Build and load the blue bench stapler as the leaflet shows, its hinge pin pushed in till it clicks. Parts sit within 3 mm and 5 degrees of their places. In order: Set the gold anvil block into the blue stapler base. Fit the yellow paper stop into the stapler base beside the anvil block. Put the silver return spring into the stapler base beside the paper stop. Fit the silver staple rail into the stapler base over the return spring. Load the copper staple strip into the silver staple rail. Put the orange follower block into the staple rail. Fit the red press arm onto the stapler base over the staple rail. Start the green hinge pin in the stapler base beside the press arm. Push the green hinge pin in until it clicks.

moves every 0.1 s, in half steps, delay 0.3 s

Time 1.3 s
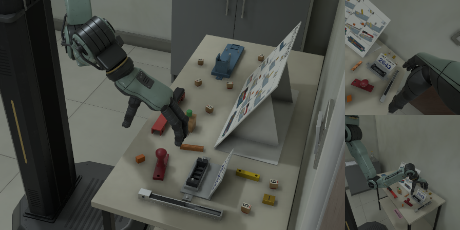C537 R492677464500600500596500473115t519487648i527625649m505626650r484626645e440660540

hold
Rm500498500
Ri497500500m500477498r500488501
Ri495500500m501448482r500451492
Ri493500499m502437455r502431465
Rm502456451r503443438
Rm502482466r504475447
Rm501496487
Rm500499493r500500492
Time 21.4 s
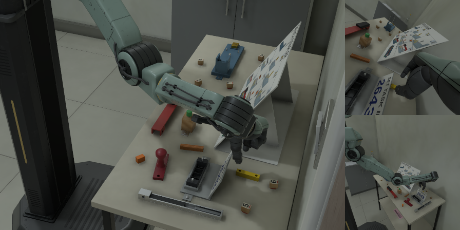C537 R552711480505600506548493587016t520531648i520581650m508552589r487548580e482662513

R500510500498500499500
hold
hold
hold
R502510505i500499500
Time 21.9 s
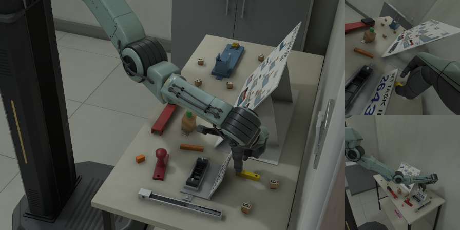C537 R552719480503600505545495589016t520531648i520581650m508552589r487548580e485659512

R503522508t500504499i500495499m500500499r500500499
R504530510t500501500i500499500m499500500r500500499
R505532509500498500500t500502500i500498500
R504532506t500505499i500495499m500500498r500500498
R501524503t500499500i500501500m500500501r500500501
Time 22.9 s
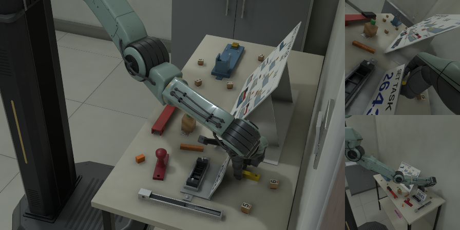C537 R553729483502600505544495590013t520533649i521579650m508552590r487548580e486659513

Rt500503500i500497500
Rt500506500i500494500
Rt500506500i500494500
Rt500506500i501494500
Rt500505500i501494500
Rt500505500i501494500
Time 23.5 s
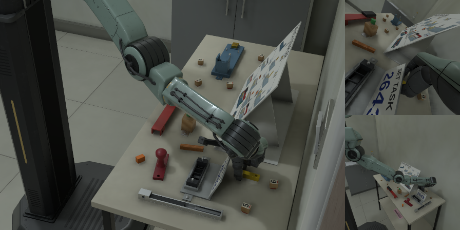C537 R553729482502600505544495590009t520536649i521577651m508552590r487548580e486658513

Rt500502499i500497499
Rt500507497i501493497m500500498r500500498
Rt501511496i502489496m500500496r500500496
Rt501512496i502489496
Rm500500496r500500496
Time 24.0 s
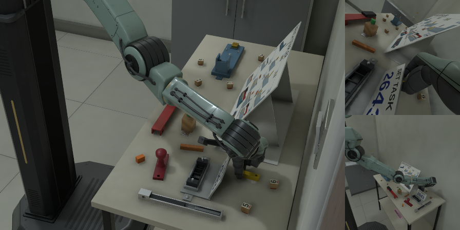C537 R553729482502600505544495590001t520541649i522571651m508552590r487548580e486658513

Rm501500496r500500497
Rr500500497
Rm500500496r500501497
hold
R500498500m500500496r500501497
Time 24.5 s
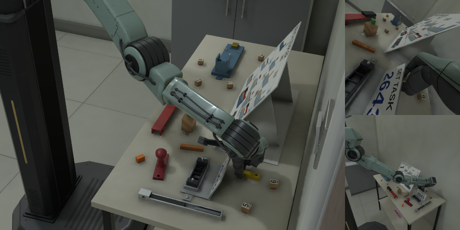C537 R553729482502600505544495590000t520542648i522570650m508553584r487548574e486658513

R500490500
R500478500m500501497r500501497
R500458496501506498500
R499436491502512494500
R498422488504520491500t502511497m500501499r500501499
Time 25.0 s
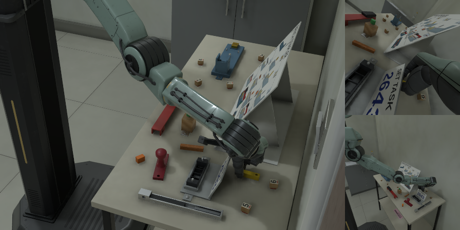C537 R553728482502600505544495590000t520542648i522570650m508553578r487550569e486659513

R497414488507524490500
R498412490507526488500
R497414501505528487500
R495418511504528486500
R497420523503524484500
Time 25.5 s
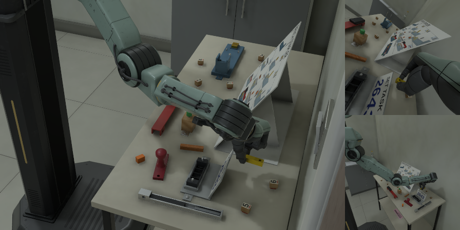C537 R553710480509599506556490583001t520542648i522570650m508554576r487551567e481665514

R496430540502520486500
R495438552501518487500
R497444564499514487500
R496454585498508488500
R496464607498504490500
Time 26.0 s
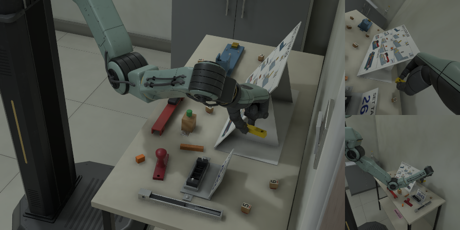C537 R553688485524597504571479567001t520542648i522570650m508555576r487551567e473674519

R496476618497500492500
R495486624496496494500
R497494625497492497500
R497500625498490499500
R499506626498488499500
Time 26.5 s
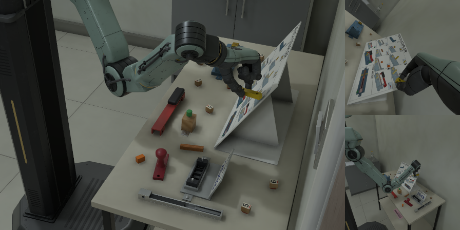C537 R552676509534594499574474562001t520542648i522570650m508555576r487551567e469686534

R499510626496488498500
R499514626498488499500
R500516624500486500500
R500520622499486502500
R501522620497486501500
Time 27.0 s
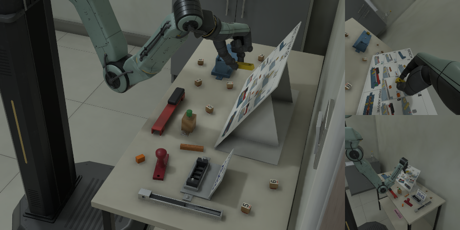C537 R552676544536593497568476569001t520542648i522570650m508555576r487551567e466693552

R503526621498486504500
R503528621500486504500
R506532620500486504500
R508534619499488506500
R511538618501488509500
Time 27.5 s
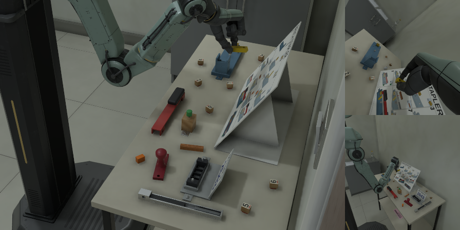C537 R552682578534594499559479578001t520542648i522570650m508555576r487551567e462697567

R512542616501488509500
R515546613500488511500
R518548612501488513500
R519552610503488514500
R519556608503490514500
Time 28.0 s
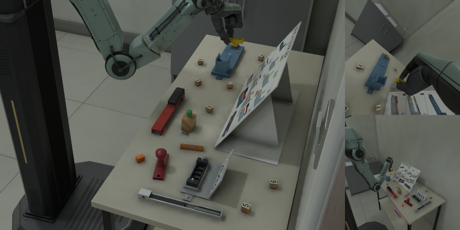C537 R554692612527596501551484585001t520542648i522570650m508555576r487551567e462698578

R521556600502492516500
R522554587502492516500
R520552571501494513500
R517548557502496510500
R512542538503498508500
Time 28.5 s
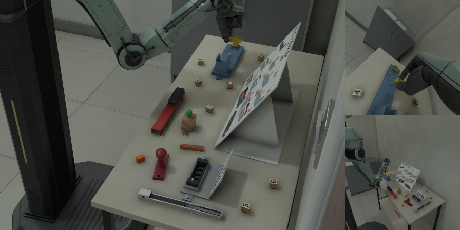C537 R558707642512599503544492589001t520542648i522570650m508555576r487551567e470694588

R508534521
R505524509502500501500
R502514501
hold
hold
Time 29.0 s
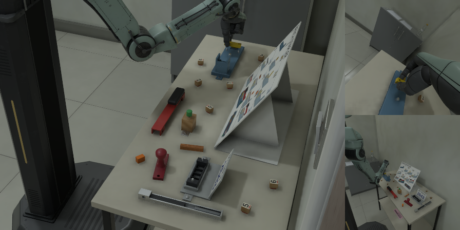C537 R561720656502600504541495591001t520542648i522570650m508555576r487551567e476690594

hold
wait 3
R500502500
R501504498498502499500
R499506497498504499500t503511497
R498504499498504499500
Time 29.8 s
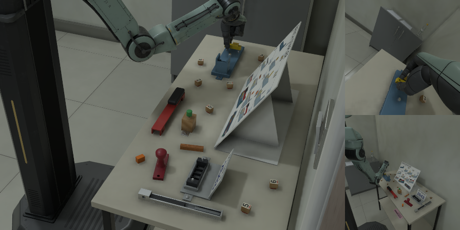C537 R561722656502600505541495591001t520542648i522570650m508555576r487551567e475690594

R500502500
R500502500
R500504500
R500506500
R500508500
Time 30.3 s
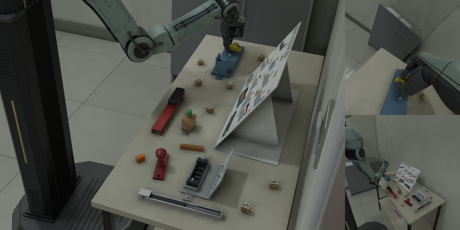C537 R561723656503600503543496590001t521542649i522570650m508555576r487551567e475691594

R500510500
R500510500
R501508498
R501506498
hold
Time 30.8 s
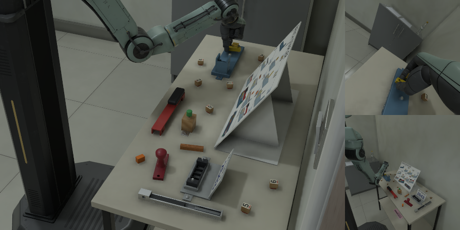C537 R561725656503600503543496590001t521542649i522570650m508555576r487551567e474691593

hold
R501500498
R501496498
R503490499
R502486501
R500486500t500511497
